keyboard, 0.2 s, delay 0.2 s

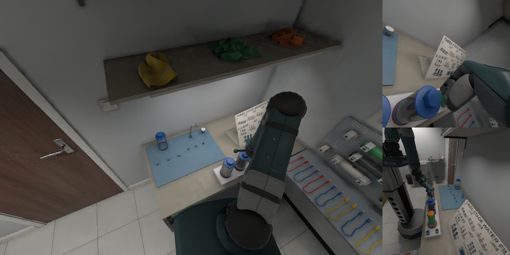R 369 835 535, 14 99 10, 34 -14 93, 0, tips 21 44 80, 17 48 124, 6 44 74. Base. Head -10 49. Camera 1077, 0 75 66, 100 0 0

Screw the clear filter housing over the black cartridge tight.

> a1 index 0 1 0
